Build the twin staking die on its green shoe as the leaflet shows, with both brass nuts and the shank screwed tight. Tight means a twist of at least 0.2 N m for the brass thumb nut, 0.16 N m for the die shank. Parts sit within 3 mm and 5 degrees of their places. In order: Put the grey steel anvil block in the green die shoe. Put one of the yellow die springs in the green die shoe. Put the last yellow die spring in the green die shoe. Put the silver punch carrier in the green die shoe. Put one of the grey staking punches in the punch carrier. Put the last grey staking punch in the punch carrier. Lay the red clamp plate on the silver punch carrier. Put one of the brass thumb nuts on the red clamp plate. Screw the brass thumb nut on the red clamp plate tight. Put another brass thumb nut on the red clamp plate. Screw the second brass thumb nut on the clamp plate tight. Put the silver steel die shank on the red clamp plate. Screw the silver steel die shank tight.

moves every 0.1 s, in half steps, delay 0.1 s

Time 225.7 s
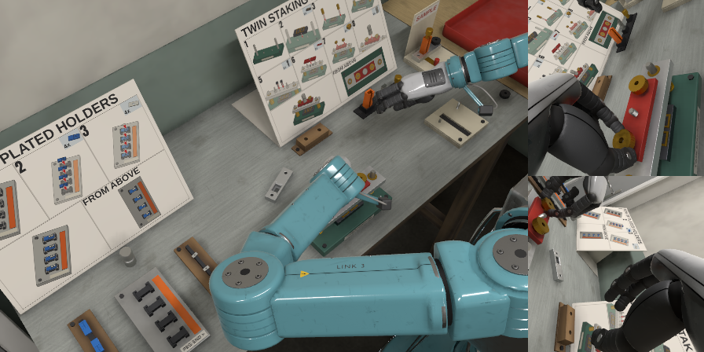C554 R561711445453584527413462469033t515523624i524571625m506571625e673666458 L530726398500600501491501400009t514470624i516437625m507456569e491657313

Lt497487497i504512497
Lt497486498i504513497
Lt497485498i503513497
Lt499484498i502513497
Li501513496
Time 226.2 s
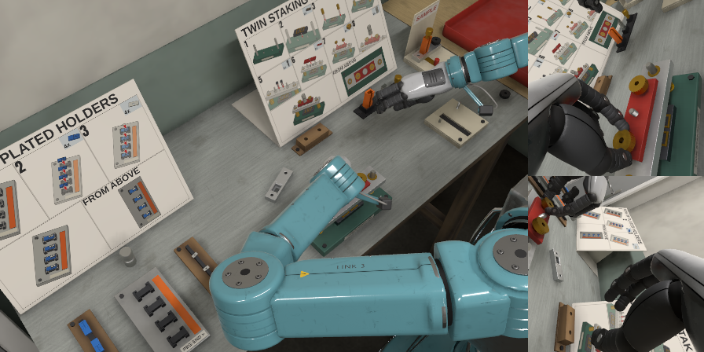C554 R561711445453584527413462469033t515523624i524571625m506571625e673666458 L530726398500600501491501400007t507469625i523439626m507456569e491657313

Lt497496500i503502500
Lt496499500i504499500
Lt495501499i503497500
Lt499502499i501496500
Lt505506500i495494500
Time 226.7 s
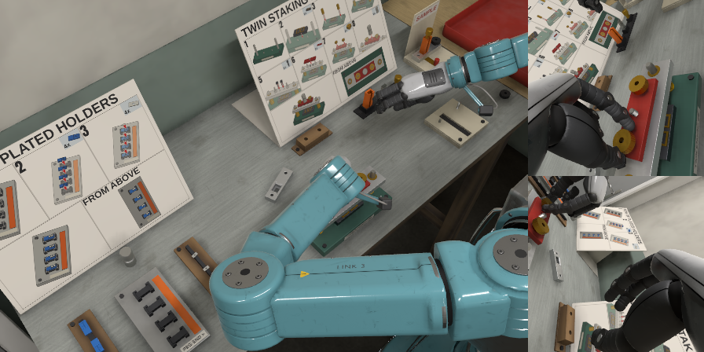C554 R561711445453584527413462469033t515523624i524571625m506571625e673666458 L530726398499600501491501400003t500466625i530440625m507456569e491657313

Lt511508500i489493500
Lt514506500i487494500
Lt510502499i490499499
Lt506495499i495506499
Lt503489498i500512498
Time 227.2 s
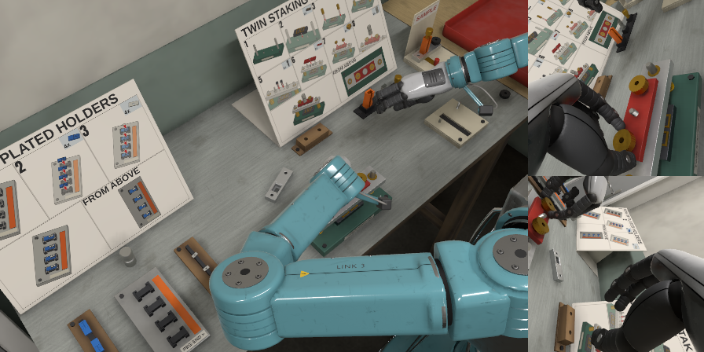C554 R561711445453584527413462469033t515523624i524571625m506571625e673666458 L530726398499600501491501400014t513473624i517432625m507456569e491657313

Lt502486498i501513498
Lt499488497i502512497
Lt498488497i502512497
Lt498487497i504512496
Lt497487497i504513496
Lt497486497i504513496
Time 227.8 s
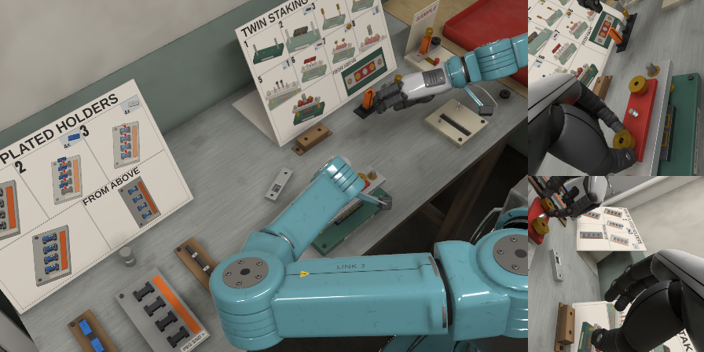C554 R561711445453584527413462469033t515523624i524571625m506571625e673666458 L530726398500600501491501400009t513470624i517436626m507456569e491657313

Lt497485497i504513496
Lt498484498i503514497
hold
Lt500485498i499512497
Lt494497499i503500500
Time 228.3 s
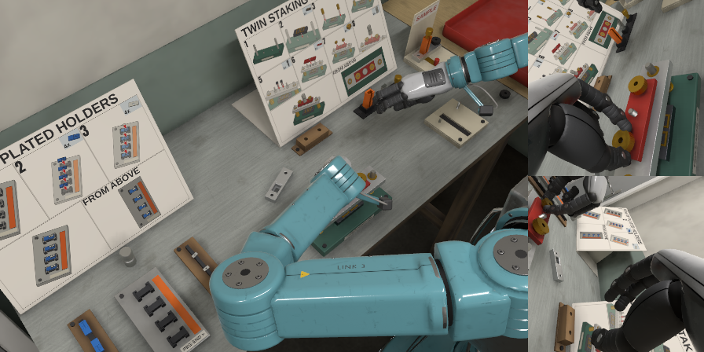C554 R561711445453584527413462469033t515523624i524571625m506571625e673666458 L530726397500600501491501400004t507468625i526441626m507456569e491657313

Lt492499499i505498500
Lt494500499i504497500
Lt501504499i499494499
Lt509507500i492493500
Lt514507500i487493500
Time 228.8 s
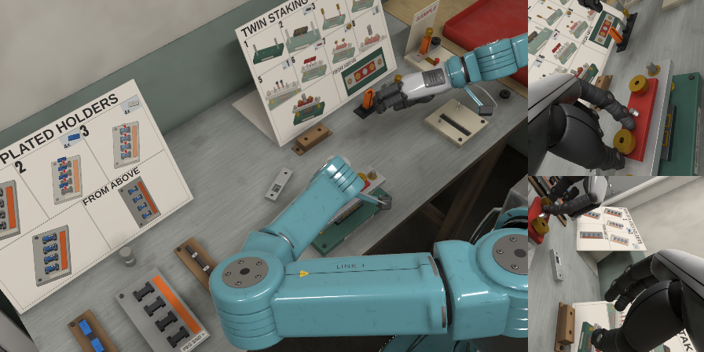C554 R561711445453584527413462469033t515523624i524571625m506571625e673666458 L530726398499600501491501400005t500467625i530439625m507456569e491657313

Lt512504500i488497500
Lt508498499i493503499
Lt504491498i498510498
Lt502487497i501513497
Lt499488498i502512498
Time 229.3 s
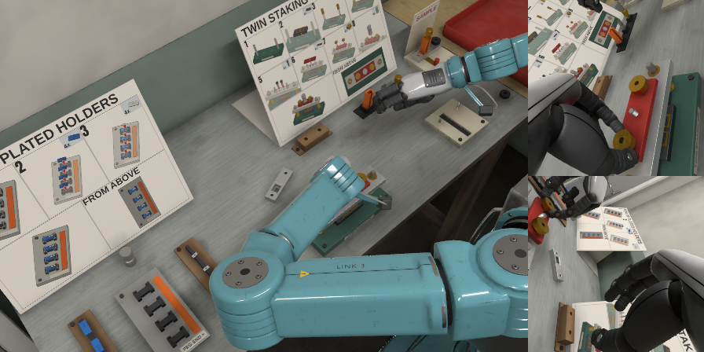C554 R561711445453584527413462469033t515523624i524571625m506571625e673666458 L530726398500600501491501400010t515471624i516435625m507456569e491657313

Lt498489498
Lt498488497i503511497
Lt497488497i503511497
Lt496487497i504512496
Lt496486497i504512496
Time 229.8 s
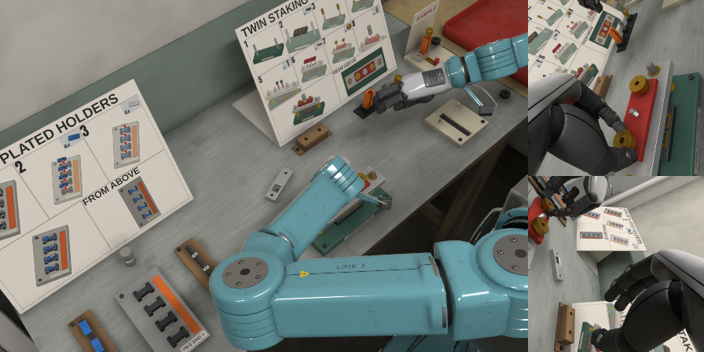C554 R561711445453584527413462469033t515523624i524571625m506571625e673666458 L530726398499600501491501400008t513470624i518437625m507456569e491657313

Lt496485497i504513496
Lt496485498i502513497
Lt497484497i501514496
Lt499488498i500510498
Lt496494498i501502499
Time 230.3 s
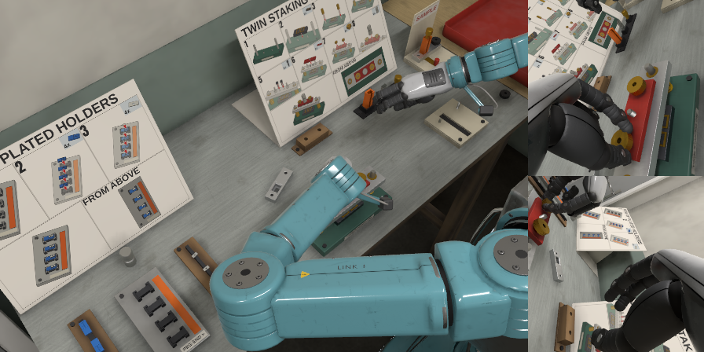C554 R561711445453584527413462469033t515523624i524571625m506571625e673666458 L531726397500600501491501400002t507467625i526443625m507456569e491657313

Lt492499499i504496501
Lt492500498i504495500
Lt497503499i500493500
Lt507506500i493492500
Lt513508500i488493500
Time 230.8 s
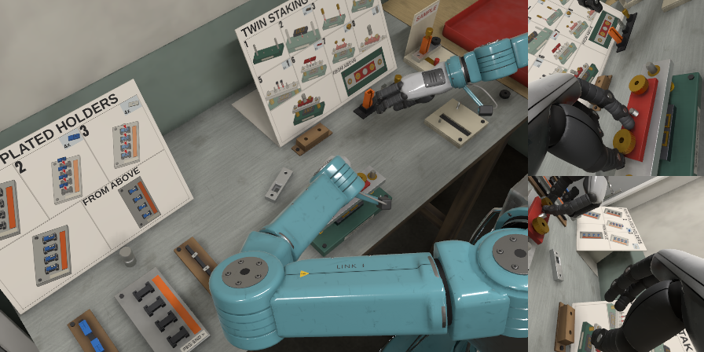C554 R561711445453584527413462469033t515523624i524571625m506571625e673666458 L530726398500600501491501400006t501468624i529438625m507456569e491657313

Lt513506500i487495500
Lt499499500i500501500m500500501
Lt503501500i497499500m499501505
Lt503501500i498500500
Li497498501
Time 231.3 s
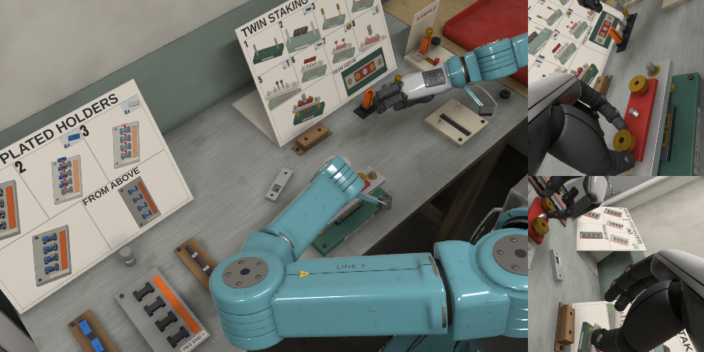C554 R561711445453584527413462469033t515523624i524571625m506571625e673666458 L530726398500600501491501400013t511473624i519433625m506456572e491657313

Lt502505501i499494502m500500506
Lt500515502i502483502m499497520
Lt500525501i503477501m499477542
Lt501529499i505475499m499444545
Lt501522498m501447530
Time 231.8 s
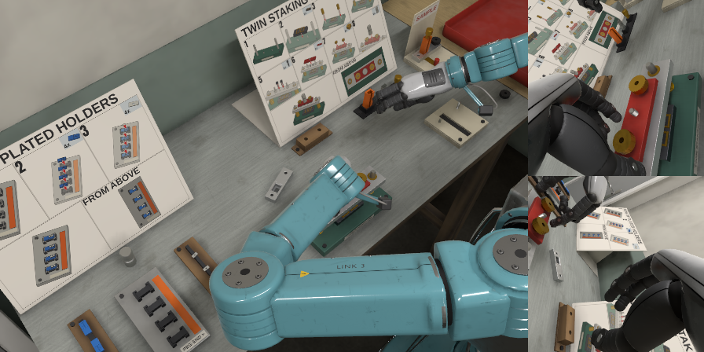C554 R561711445453584527413462469033t515523624i524571625m506571625e673666458 L530726398500600501491501400047t515492626i519412628m505447606e491657313

Lt500514498i504488498m501463510
Lt500508498i503492498m501483500
Lm501490499
Lt500496501i501500500m501502500
L499496498t500489501i500508501m500511500
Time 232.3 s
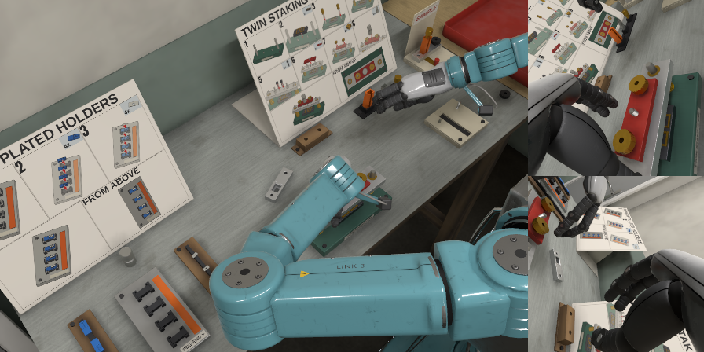C554 R561711445453584527413462469033t515523624i524571625m506571625e673666458 L530726398500600501491501400096t515512623i524395625m506395625e491657313

L499492498t500488501i500513501m500512500
Lt500488500i500512500m500512500
L498498501t500489500i500509499m500512500
Lt500488500i500510500m500512500
L500502500t500488500i500511500m500512500
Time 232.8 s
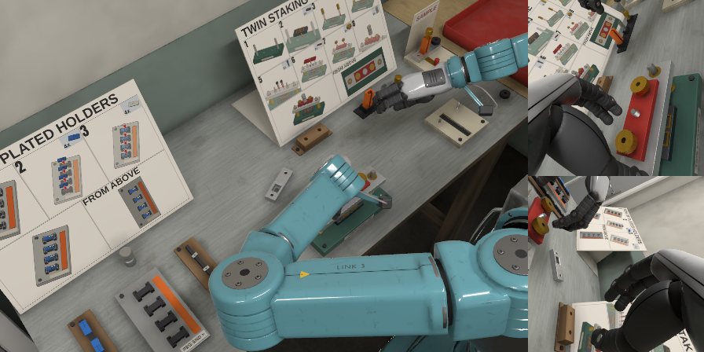C554 R561711445453584527413462469033t515523624i524571625m506571625e673666458 L530725397500600501491501400066t515494625i524411625m506414625e491656313

L500504500t500489500i500512500m500512500
L500508500t500490500i500511500m500511500
Lt500491500i500505500m500505500
Lt500498500i500505500m500503500
Lt500497500i500504500
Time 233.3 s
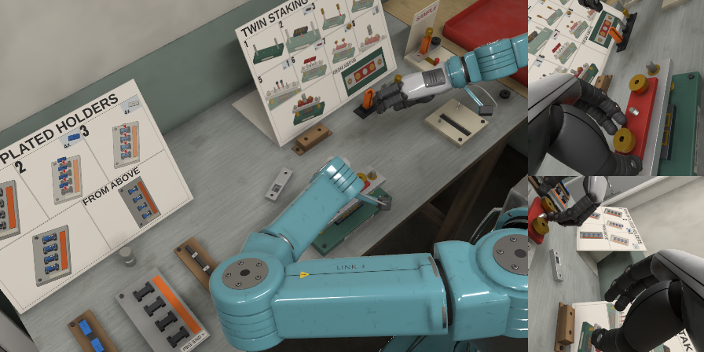C554 R561711445453584527413462469033t515523624i524571625m506571625e673666458 L530726397499600501491501400036t515479625i524426626m506429625e491657313

Li500502500m500502500
Lt500494499i500503499m500504499
Lt500496500i500505500m500505500
L500502500t500495500m500505500
Lt500496500i500504500m500504500
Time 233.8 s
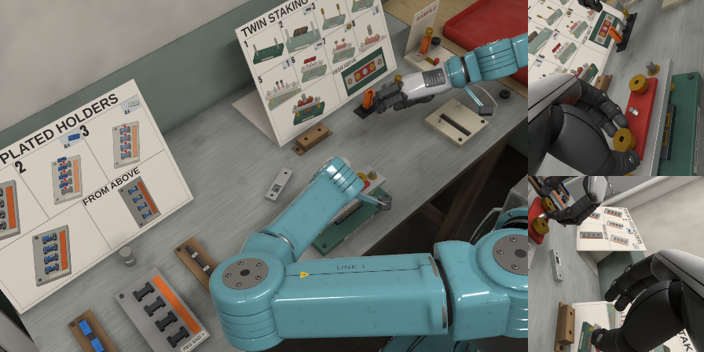C554 R561711445453584527413462469033t515523624i524571625m506571625e673666458 L530726397500600501491501400026t515474624i524432625m506433625e491657313

Lt500496500i500505500m500505500
Lt500496500i500505500m500505500
Lt500496500i500505500m500505500
Lt500496499i500502499m500502499
Lt501483494i499507497m500507496
Lt503471488i498513495m499513493
Lt504468486i497516494m499515492
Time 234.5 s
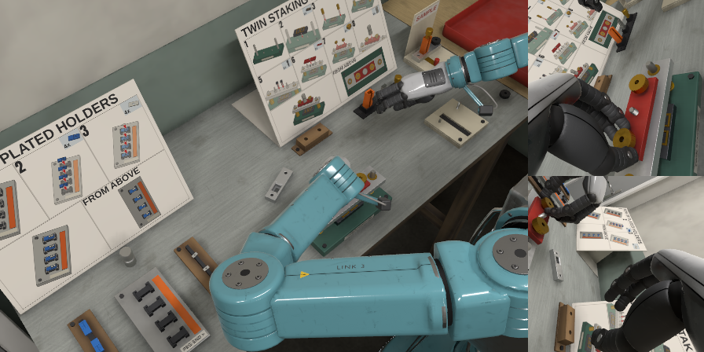C554 R561711445453584527413462469033t515523624i524571625m506571625e673666458 L530727398499600501491501400017t515470624i524437625m506438625e491657313

Li497516494m499516493
hold
Lm499515493
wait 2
L502500499500518500500
L502500499500536500500e495468508
L500500500500542500500
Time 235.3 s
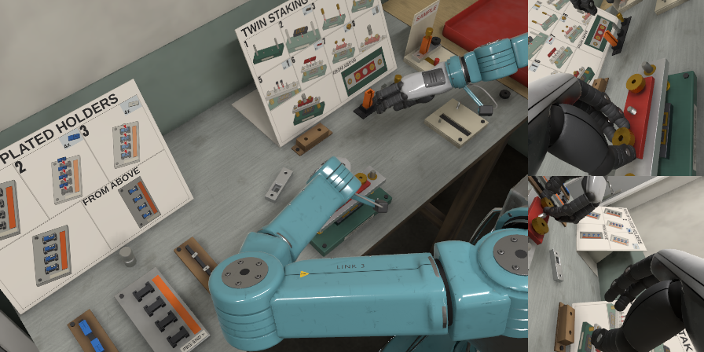C554 R561711445453584527413462469033t515523624i524571625m506571625e673666458 L530727397500600501483501402014t515468624i524437625m505440625e491656313

L502500499498544501500
L502500499498544501500t501473489m501512495
L502500499500544500500t499478492i498514496m501509496
L502500499500544500500t498475490i497515495m501510495
L502500499500542500500t497472488i497517494m500511495
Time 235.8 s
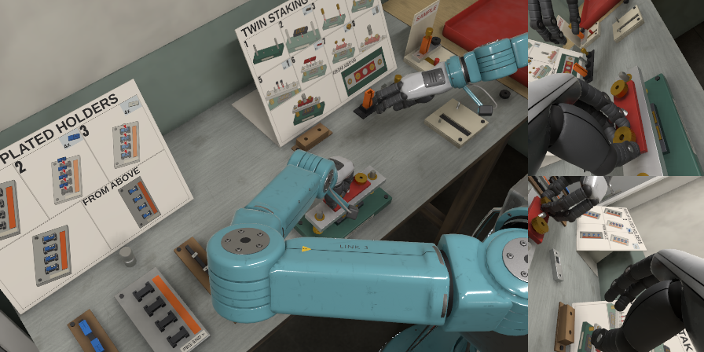C554 R561711445453584527413462469033t515523624i524571625m506571625e673666458 L529727398500600501446501416013t521468624i524437625m506441624e490647318

L504500499500528500500t496471487i497518493m500512494
hold
L503500497t494471487m500510495
L503500497498502501500
hold
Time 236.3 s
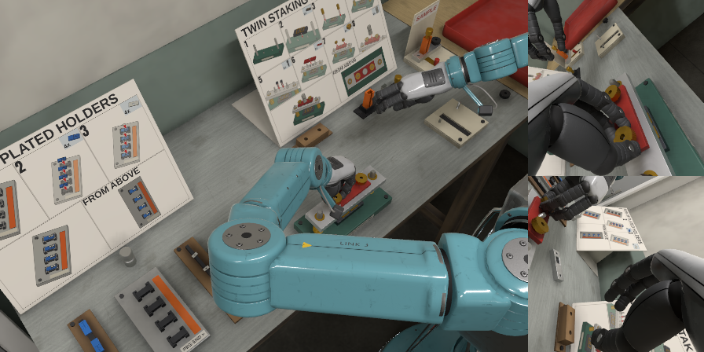C554 R561711445453584527413462469033t515523624i524571625m506571625e673666458 L529727398500600502434501425012t522467624i525437625m506442624e490648320

hold
L503500497500518500500t493471487
L503500497500532500500
L503500497499524498500t492471487
hold
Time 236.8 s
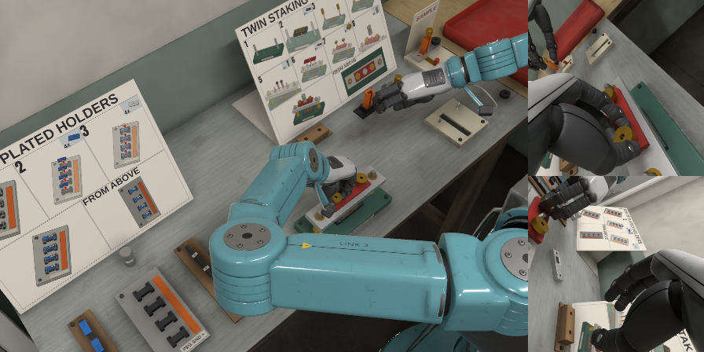C554 R561711445453584527413462469033t515523624i524571625m506571625e674666458 L529727398500600502424501434012t521467624i525437625m506442624e491649321

L503500497498504501500
Lt491471487
hold
L503500497500510500500
L503500497500526500500t490471487
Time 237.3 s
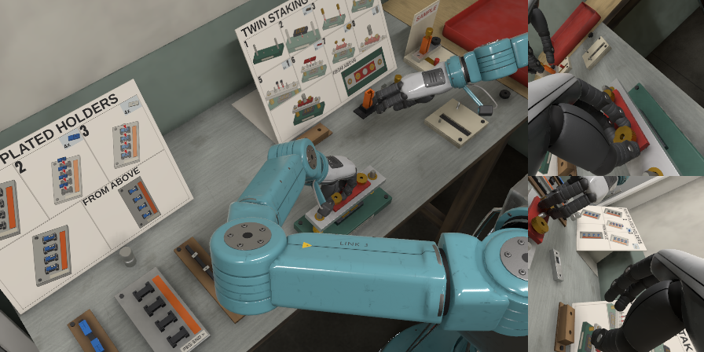C554 R561711445453584527413462469033t515523624i524571625m506571625e673666458 L529727398500600501423501436012t520467624i525437625m506442624e491650321

L503500497498530501500
L503500497498518501500
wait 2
L503498497t496479492i497513496m500507497
Lt497492498i499505499m500503499
Lt500501500i500499500m500499500
Li500499500m500499500
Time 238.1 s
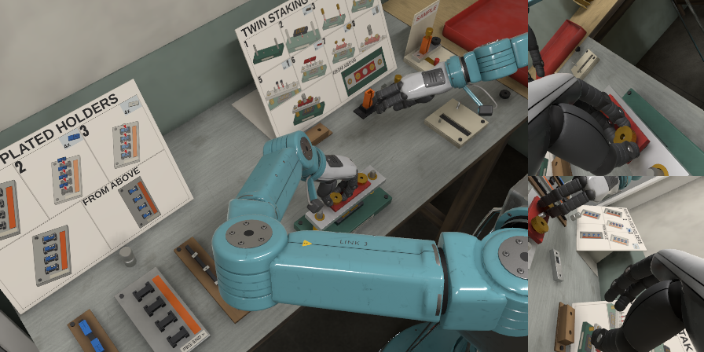C554 R561711445453584527413462469033t515523624i524571625m506571625e673666458 L529727398500600501415501448013t520468624i525436626m505442624e491652323

Lt499501500i500498500m500498500
Lt499502500i500498500m500497500
Lt498505500i500495500m501492500
Lt496508500i499494500m501488501
Lt496506500i499496500m502488501
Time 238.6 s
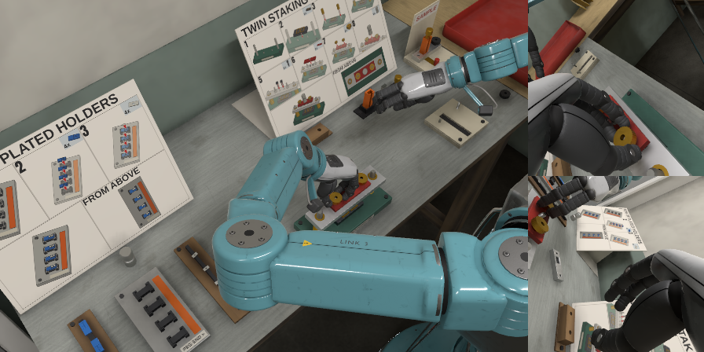C554 R561711445453584527413462469033t515523624i524571625m506571625e673666458 L530726398500600501414501448021t520472624i525433626m505437624e491652324

Lm501494501
L500494500m500498500
L500482500t499500500
L500470500
L500466500m500501500
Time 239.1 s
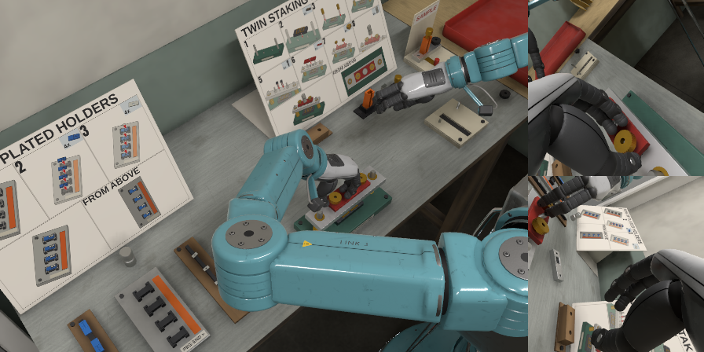C554 R561711445453584527413462469033t515523624i524571625m506571625e673666458 L530725397500600501414501448033t516477624i524429626m506428625e491651323

L500474500e499482496
L500486500e499488498
Le499496498
hold
hold
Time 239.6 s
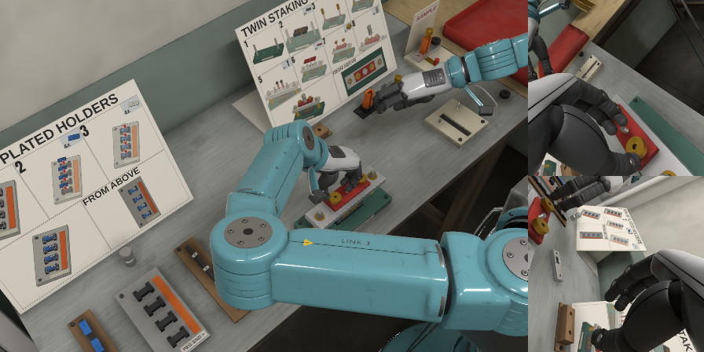C554 R561711445453584527413462469033t515523624i524571625m506571625e673666458 L530719397500600501414500448033t515477624i524429626m506429625e491648322

hold
Lt499503501i499496501m500503499
Lt499513502i497485502m499516489
Lt500525501i496473500m499524472
Lt500529498i495471497m500523456
Lt501523497i494480496m501510464
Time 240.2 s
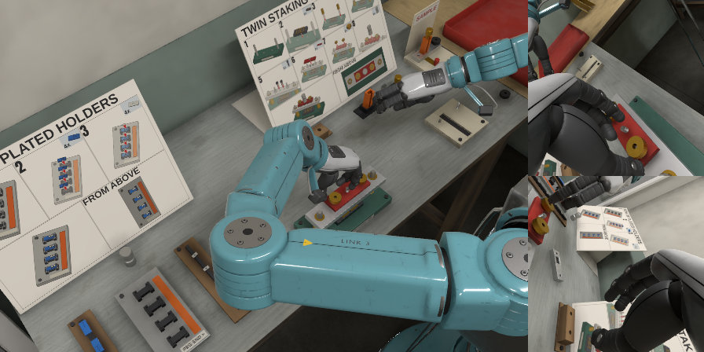C554 R561711445453584527413462469033t515523624i524571625m506571625e673666458 L530719397500600501414500448044t515489626i522415628m505445613e491648322

Lm501502478
Li497497499m500501492
Lm500501496
Lt500501500
L496498500500498500500t500493501i500503501
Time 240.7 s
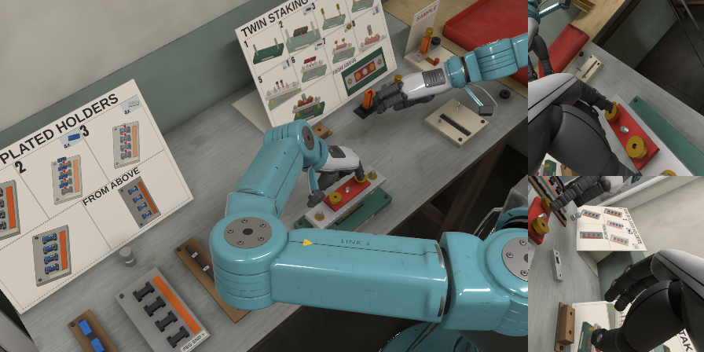C554 R561711445453584527413462469033t515523624i524571625m506571625e673666458 L530719397500600501414500448071t515512623i516394624m506456575e491648322

L480492497500492500500t500487502i500508502
L457488493503482501500t500487501i500511501
L426492485507466506500t500489501i500512501
L408498481512454510500t500494500i500511500e496484425
L407504479521448516500i500512500e500484419
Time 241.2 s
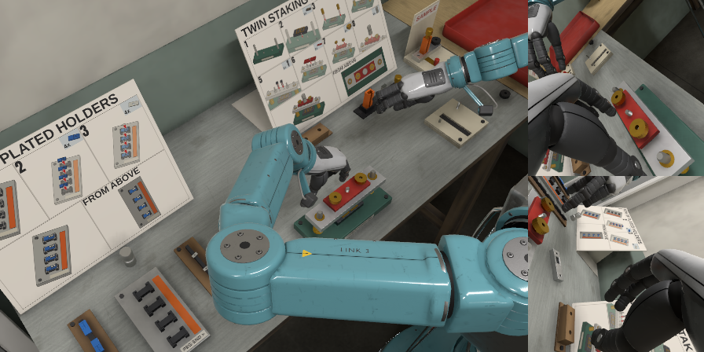C554 R561711445453584527413462469033t515523624i524571625m506571625e673666458 L521718396498600503422500437053t515499626i516406625m506456574e490647315

L416506480527448520500t500499498i500511500e504484424
L423508482529450521500t500494499i500504500e507490431
L432508485530456517500t500490500i500504500e510510441
L439508486528462513500t500496500i500505500e515538437
L441508485528464511500t500487499i501518498m500500497e519552442
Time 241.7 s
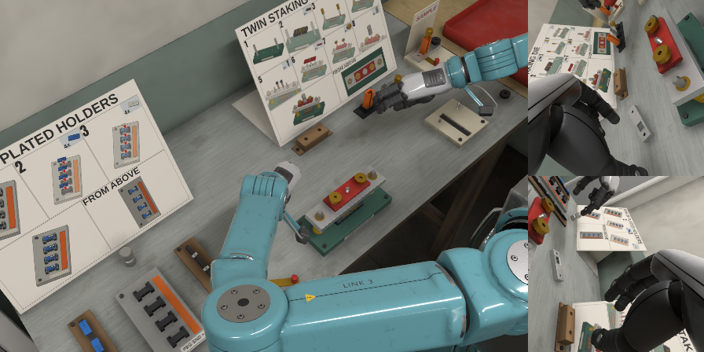C554 R561711445453584527413462469033t515523624i524571625m506571625e673666458 L498719392478595520457509410038t516491625i515418626m506456574e491645297

L439510484529462510500t500498500i500501500m500501500
L429510486530458506500t500493499i500505499
L415512484532454499500t500503500i499491501m500500502
L406514482530448493500
L390516479522440479500
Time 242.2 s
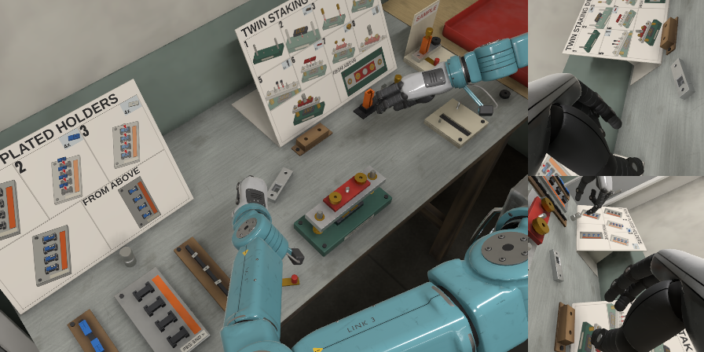C554 R561711445453584527413462469033t515523624i524571625m506571625e674666458 L480722388463587533490531406026t516483624i516426625m506457574e497658284

L378516481515434465500i500498500
L375518485502430454500
L377520486492430450500
L377522486483428449500
L380524487478428453500
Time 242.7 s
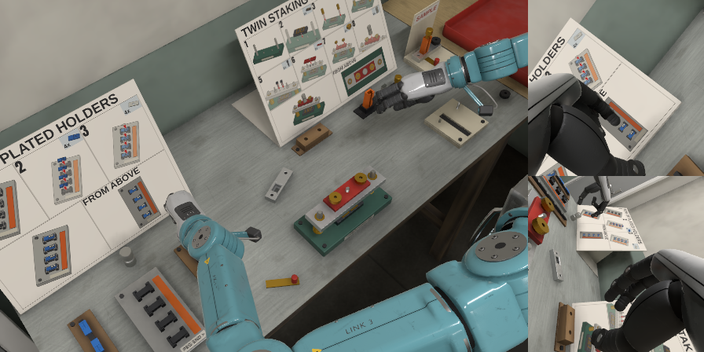C554 R561711445453584527413462469033t515523624i524571625m506571625e673666458 L450727383476595520554530422032t515486624i515421626m506456574e496663289

L396524490480434465500
L413526490485442478500
L439526491491458488500
L462522495496474495500
L480512499498488501500
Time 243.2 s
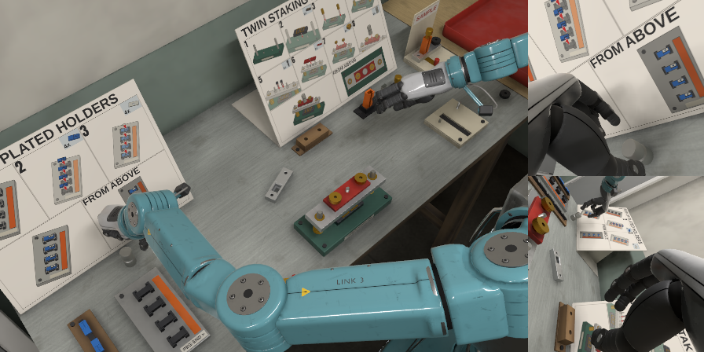C554 R561711445453584527413462469033t515523624i524571625m506571625e673666458 L426734378500600501592501461032t515486624i515421626m506456574e494665315

hold
hold
L501500502500500500500
hold
hold
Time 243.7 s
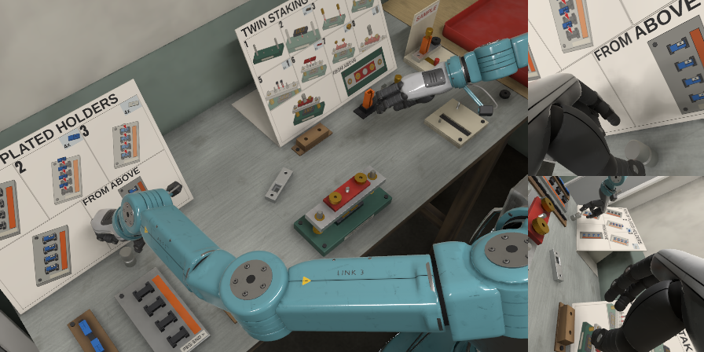C554 R561711445453584527413462469033t515523624i524571625m506571625e673666458 L423735378500600500594500466032t515486624i515421626m506456574e494666319

hold
L499514496t500494500i500505500
L498526494
L500530494i500506500
L500524496t500496500i500506500
L500520500t500496500i500506500
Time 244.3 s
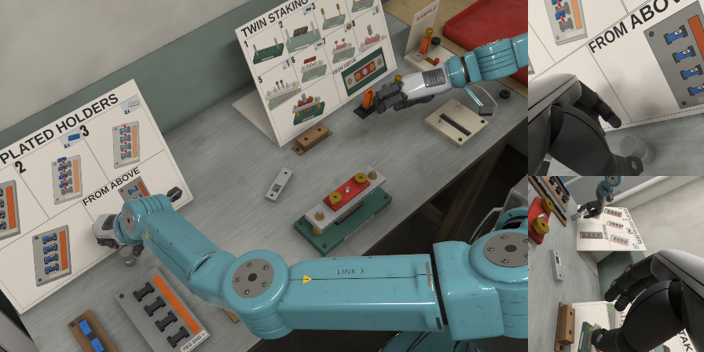C554 R561711445453584527413462469033t515523624i524571625m506571625e673666458 L423740377500600500594500466025t516481624i515425626m506456574e495668320

L500514500i500506500
L500508500500498500500t500496500i500506500
Lt500496500i500506500
Lt499496500i500506500
Lt499496500i500507500
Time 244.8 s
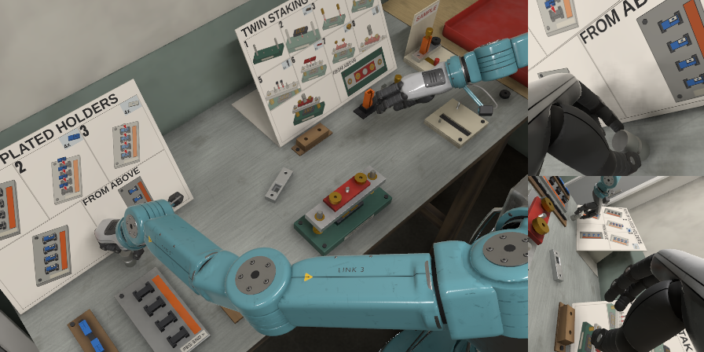C554 R561711445453584527413462469033t515523624i524571625m506571625e673666458 L423743377500600500594500466015t516476624i515434626m506456574e496670322

Lt500495500i500502499
Lt500499500i500504499
Lt501493498i502510497m500500499
Lt501486496i502517495m500500497
Lt502481494i503520493
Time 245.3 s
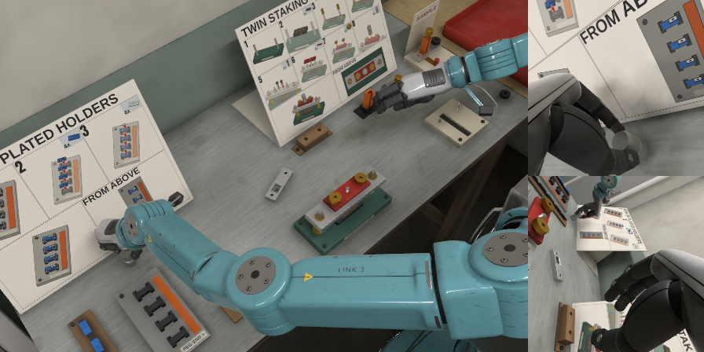C554 R561711445453584527413462469033t515523624i524571625m506571625e673666458 L423743377500600500594500466011t515474625i515438626m506456574e496670322

Lm500500497
Lt501481494m500500497
L500488500m500500497e493486494
L503466501500502500500m500500497
L521442505500506500500
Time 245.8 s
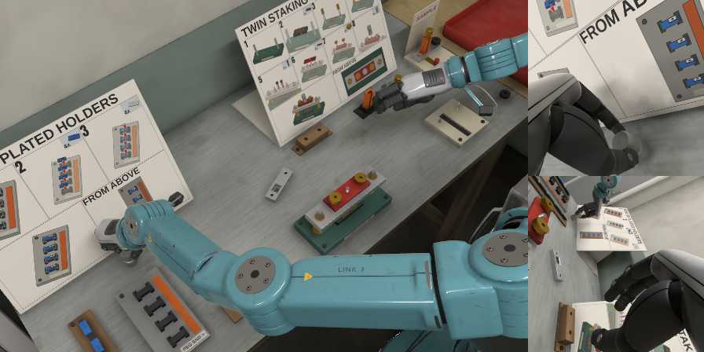C554 R561711445453584527413462469033t515523624i524571625m506571625e673666458 L423742377500600500594500466010t515473624i515439626m506456570e495669321

L554430512500514500500t502481495m500500497
L583428518500528500500
L605436523500540500500
L617446527499550498500m500500497
L622454529499558498500
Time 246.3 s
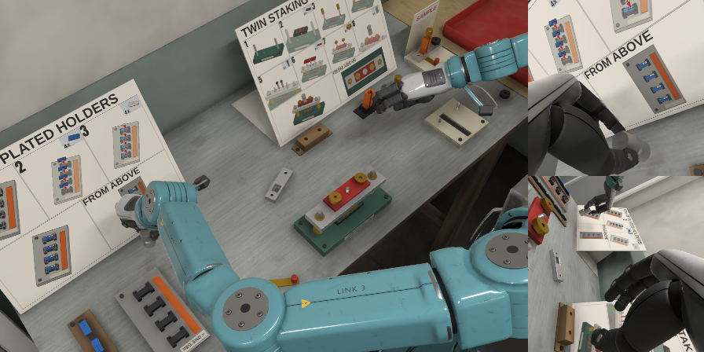C554 R561711445453584527413462469033t515523624i524571625m506571625e673666458 L439726381499600500586501449010t515473624i515439626m506456566e492660305

L624460531499562498500
L626464530499564498500m500499498e500478477
L629468531499564498500
L629472531499564498500
L629478531499564498500
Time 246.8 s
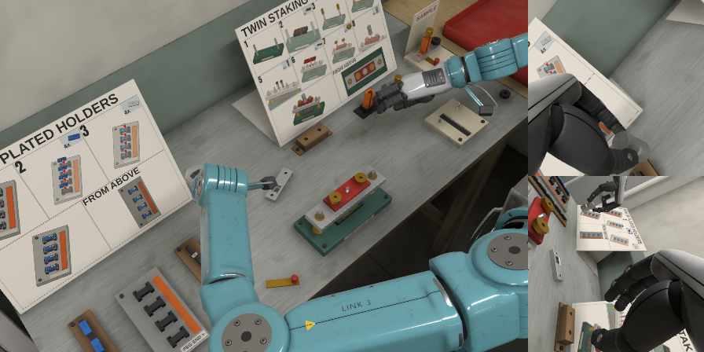C554 R561711445453584527413462469033t515523624i524571625m506571625e673666458 L471716388499600500548501412010t515473624i515439626m506455563e493655296

L629478531499564498500
L631482530499564498500
L631484532501564497500e494502543
L631490532499562498500e494504553
L629494531499562498500e496508565
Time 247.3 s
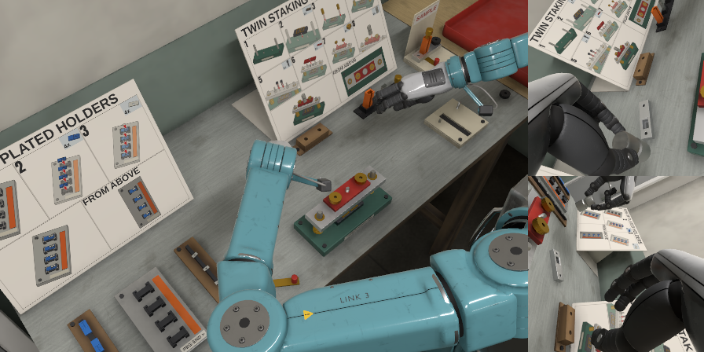C554 R561711445453584527413462469033t515523624i524571625m506571625e673666458 L505711396499600500492500400011t515473624i515439626m506455563e492656301

R500500500 L621502528499558498500
L605508525501550497500
L580516520499538498500
L551522511499524498500
L525520505500512500500
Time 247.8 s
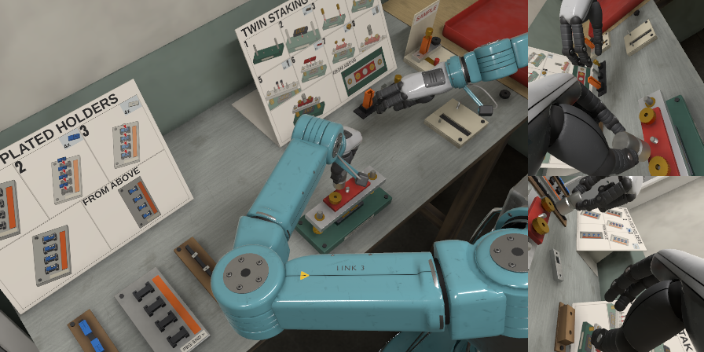C554 R561711445453584527413462469033t515523624i524571625m506571625e673666458 L534712403500600500447500415011t515473624i515439626m506455563e492659318

L510510503
L503502501
hold
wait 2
L500500500
L501504502
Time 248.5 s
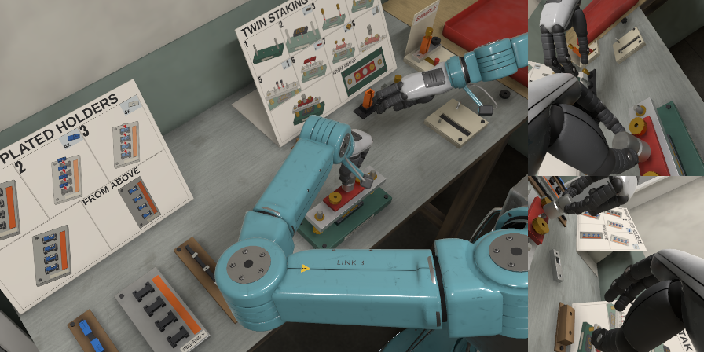C554 R561711445453584527413462469033t515523624i524571625m506571625e673666458 L537715404500600500443500418011t515473624i515439626m506455563e493661320

L501506502
L500506500
L500504500
L500504500
L500504500
